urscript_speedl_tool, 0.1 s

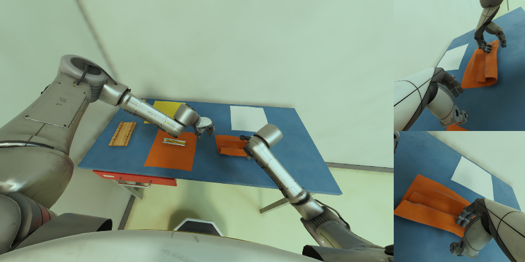R 276 628 360, -10 96 -25, 34 27 90, 44, tips 14 20 134, 25 80 135, 7 81 135, -11 82 131. L 48 585 452, -1 100 -1, -82 -1 -57, 41, tips 14 -22 134, 25 -80 136, 7 -79 136, -11 -80 132. Base. Head 6 50. Camera 796, 0 77 64, 100 0 0

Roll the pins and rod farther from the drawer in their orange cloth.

speedl(in_tool([-0.035, 0.031, -0.007, 0.00, 0.00, 0.00]), a=5) # right
rq_move(145) # right
set_thumb([0.000, 0.000, 0.000]) # right
set_index([0.000, 0.000, 0.000]) # right
set_middle([0.000, 0.000, 0.000]) # right
set_ring([0.000, 0.000, 0.000]) # right
speedl(in_tool([0.000, 0.000, 0.000, 0.00, 0.00, 0.00]), a=5) # left
rq_move(154) # left
set_thumb([0.000, 0.000, 0.000]) # left
set_index([0.000, 0.000, 0.000]) # left
set_middle([0.000, 0.000, 0.000]) # left
set_ring([0.000, 0.000, 0.000]) # left
set_base([0.000, 0.000, 0.00])
set_head([0.00, 0.00])
